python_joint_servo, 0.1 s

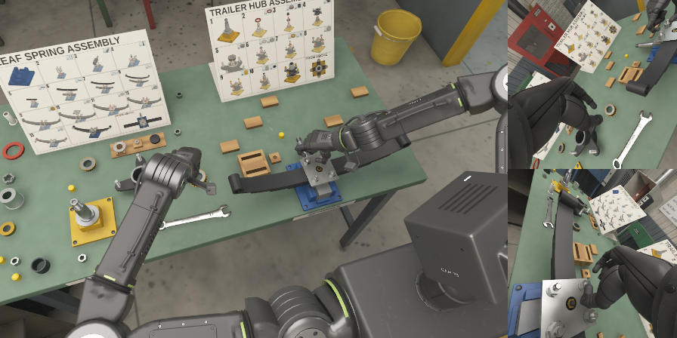R joints 118 27 -132 118 55 -23 65, 469 -6 131, 4 6 -100, 62 78 7, 14, tips 14 20 90, 14 58 92, 5 37 62, -8 34 55, -18 33 50. L joints 132 85 -123 123 89 -60 15, 453 308 233, 1 0 -100, -91 42 -1, 6, tips 12 -26 104, 13 -52 105, 5 -36 63, -8 -34 56, -18 -33 50. Torso joints 711. Base. Camera 38 318 988, 45 -17 -88, -30 -95 3
right.servo_j([2.054, 0.468, -2.306, 2.051, 0.952, -0.405, 1.139])
right.gripper.move(0.014)
right.move_thumb(0.014, 0.020, 0.090)
right.move_index(0.014, 0.058, 0.092)
right.move_middle(0.005, 0.037, 0.062)
right.move_ring(-0.008, 0.034, 0.055)
right.move_little(-0.018, 0.033, 0.050)
left.servo_j([2.310, 1.477, -2.139, 2.148, 1.553, -1.043, 0.263])
left.gripper.move(0.006)
left.move_thumb(0.012, -0.026, 0.104)
left.move_index(0.013, -0.052, 0.105)
left.move_middle(0.005, -0.036, 0.063)
left.move_ring(-0.008, -0.034, 0.056)
left.move_little(-0.018, -0.033, 0.050)
torso.move(0.711)
base.move(0.000, 0.000, 0.000)

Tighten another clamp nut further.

right.servo_j([2.120, 0.367, -2.456, 1.954, 1.201, -0.138, 0.826])
right.move_thumb(0.013, 0.020, 0.090)
right.move_index(0.014, 0.058, 0.091)
right.move_middle(0.005, 0.036, 0.062)
left.servo_j([2.308, 1.478, -2.140, 2.148, 1.551, -1.041, 0.262])
left.move_thumb(0.012, -0.026, 0.105)
left.move_index(0.012, -0.052, 0.105)
left.move_middle(0.005, -0.036, 0.062)
left.move_ring(-0.008, -0.034, 0.055)
left.move_little(-0.017, -0.033, 0.050)
